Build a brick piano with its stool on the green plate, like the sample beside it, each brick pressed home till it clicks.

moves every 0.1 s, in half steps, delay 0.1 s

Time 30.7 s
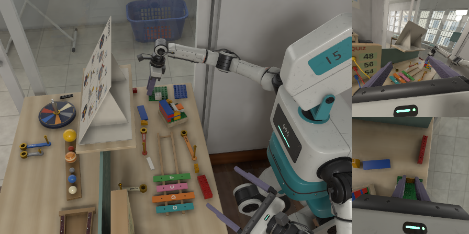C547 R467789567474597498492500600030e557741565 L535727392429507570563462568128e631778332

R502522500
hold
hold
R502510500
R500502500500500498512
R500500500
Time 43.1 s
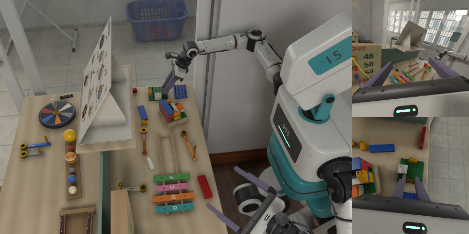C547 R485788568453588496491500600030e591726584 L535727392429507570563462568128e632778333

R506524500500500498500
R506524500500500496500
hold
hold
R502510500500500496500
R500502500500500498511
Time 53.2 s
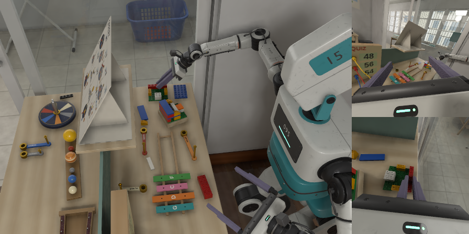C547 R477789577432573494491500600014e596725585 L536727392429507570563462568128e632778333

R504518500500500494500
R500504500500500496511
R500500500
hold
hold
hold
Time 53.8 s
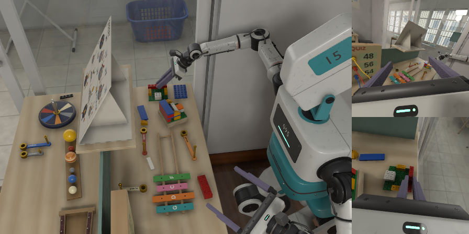C547 R477789577434574494491500600024e596726585 L535727392429507570563462568128e631778332

hold
hold
hold
R502480500
R504460500
R504458500
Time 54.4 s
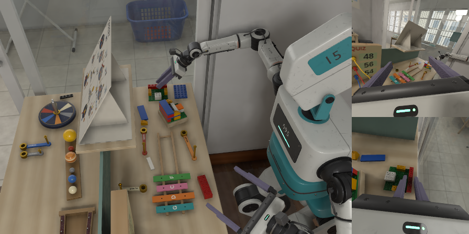C547 R478784577434575494492500600025e597725586 L535727392429507570563462568128e632778332

R504464498
R514456496500500498500
R526444494500500494540e514502504
R544446490502500490540e522502504
R560458484502502486540e528500504
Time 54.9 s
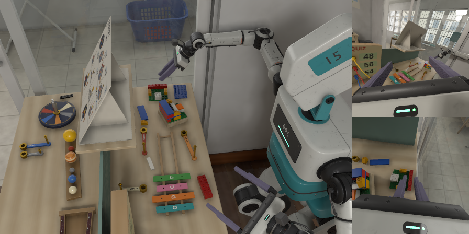C547 R484771576437577495491500600034e601725586 L535727392429507570563462568128e631779332

R572482480500502484540
R576510480500502482540
R568532484500500484540
R554540486500500486540
R536538490500500490500
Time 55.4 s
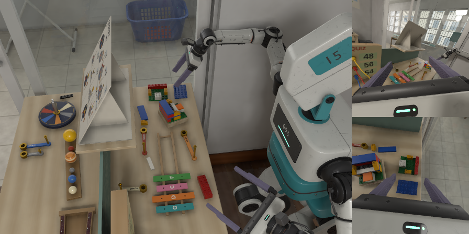C547 R502774571448585496493500600118e610723586 L535727392429507570563462568128e632778332

R520530494500500494500
R510516498
hold
hold
hold
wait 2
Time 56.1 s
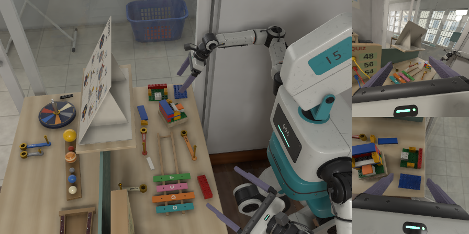C547 R505778570450587496493500600118e612723586 L535727392429507570563462568128e632778332

hold
R498524502
R496546502
R496558504
R496556504
R498542502
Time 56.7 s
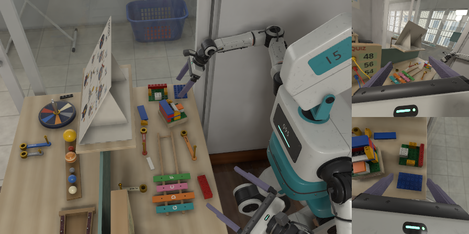C547 R504789571450587496493500600118e611723586 L535727392429507570563462568128e632778332

R500524500
hold
R500504500
hold
R500504500500500500460
R500504500500500500460
R500504500500500500460
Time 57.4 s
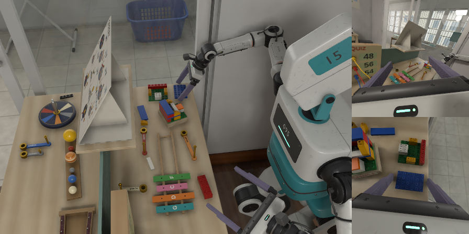C547 R504792571450586496493500600118e611722586 L536727392429507570563462568128e632778332

hold
R500504500500500498460
R500504500500500498490
R500504500500500500490
R502504502500500500490
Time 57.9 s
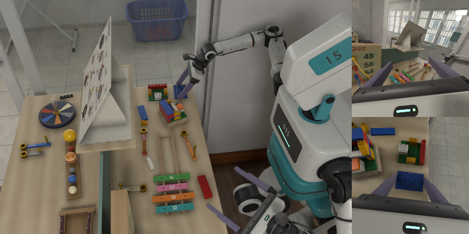C547 R504792571450586496493500600094e611722586 L535727392429507570563462568128e632778332

hold
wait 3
R500488500e498506500
R500468500e502508500
R496440500500506500500e498506500
R490422500500518500500
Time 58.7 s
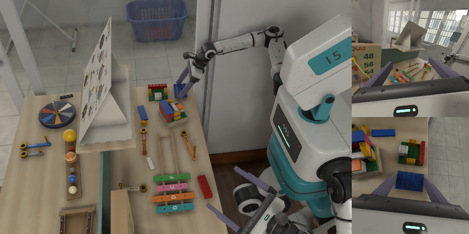C547 R504787571450587497494500600094e611724586 L535727392429507570563462568128e631778332

R480420500500534500500
R472430500500546500500
R466450500500556500500
R466470502502562500500
R466486500502562500500
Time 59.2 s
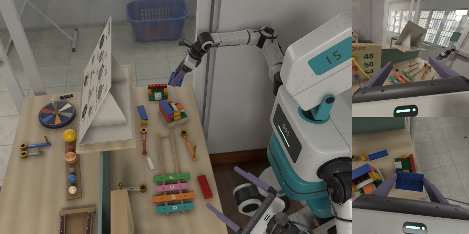C547 R497769571453587516533500594094e596725585 L535727392429507570563462568128e632778332

R468496500500564500500
R468500500500564500500
R468502498502562502500
R470506496502562502500e412504458
R472514496500562500500e416504452
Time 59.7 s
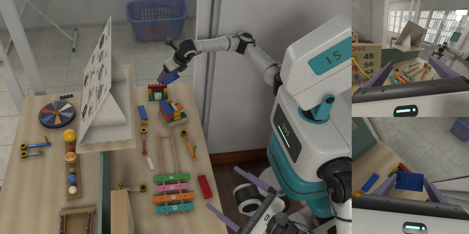C547 R489768571468587538577500564094e575728579 L535727392428507570563462568128e632778332

R472530496500562500500e422506448
R474546494502558502500
R480552496502544502500
R488550496500530500500
R494534498500514502500
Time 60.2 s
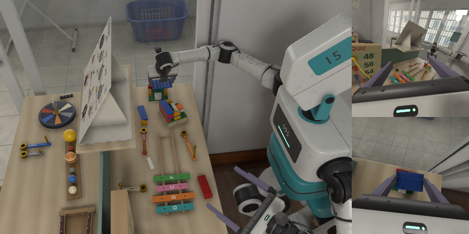C547 R482779570494586550599499512094e554731564 L535727392428507570563462568128e631778332

R498520500500504502500
hold
R500502500
hold
hold
hold
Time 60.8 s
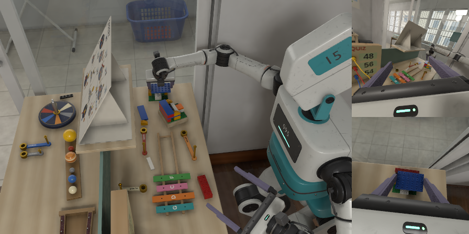C547 R481783570496586550600500508094e554732563 L535727392429507570563462568128e632778332

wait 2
R492500506
R484502514
R480502516
R482502514
R490500510
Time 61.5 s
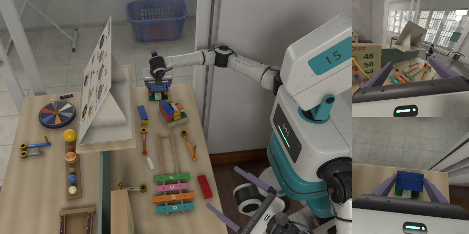C547 R478783573496587550600500508094e552732561 L535727392429507570563462568128e632778332

hold
hold
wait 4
R500502498
R500504498
R500506498
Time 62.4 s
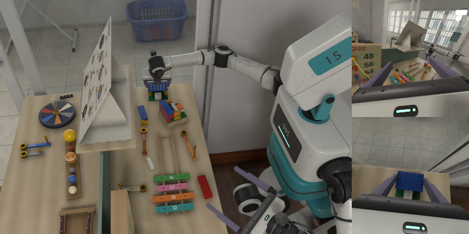C547 R477784573496586550600500508094e552732561 L535727392429507570563462568128e632778332

R500506500
R500506500
R500506500
R500516498
R500524496498500500500
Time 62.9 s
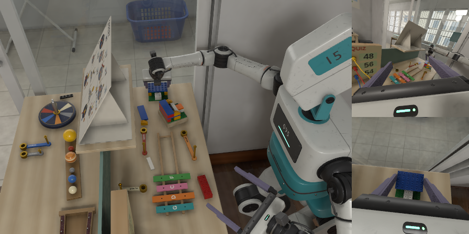C547 R477785573496586551600500508094e552732561 L536727392429507570563462568128e632778332

R500524498
R500524498496500498500
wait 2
R500512500498500498500
R500504502498500498510
R500502502
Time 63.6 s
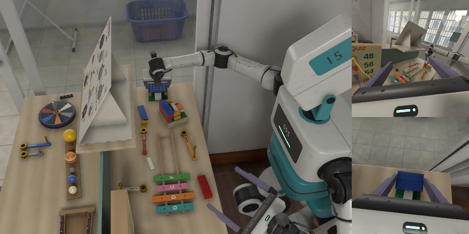C547 R477785573495586551600501508094e552732561 L536727392429507570563462568128e632779332

hold
R500500500
hold
hold
hold
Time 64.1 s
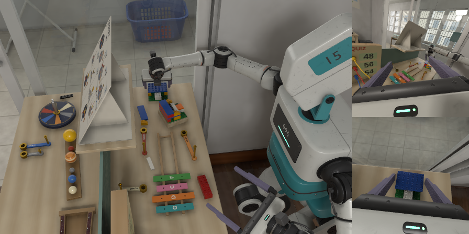C547 R477785573496586550600500508104e551732561 L535726392429507570563462568128e631778332

R500484498
R500472498500500500460
R500478502500500500460
R500494510500500500460
R500500516500500500460
